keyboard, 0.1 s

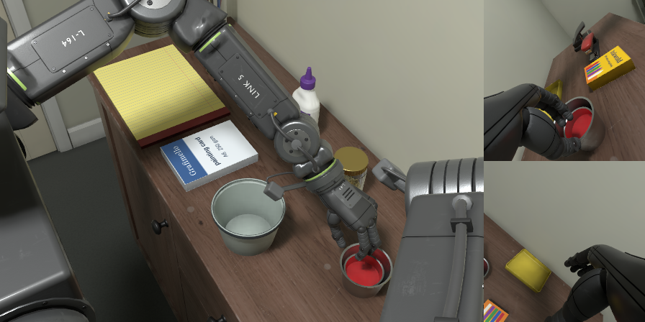R 238 491 310, 0 100 0, 87 0 50, 81, tips 13 -10 103, 18 89 104, 3 90 105, -11 90 102, -24 88 86. L 170 720 484, 15 98 -12, -75 19 63, 23, tips 13 -22 105, 20 -57 105, 6 -57 106, -8 -34 55, -18 -33 50. Camera 790, -1 73 68, 100 1 0

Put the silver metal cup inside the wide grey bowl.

L> a2 f5 w1 x10 thumb 0 -3 0 index 0 3 0 middle 0 3 0
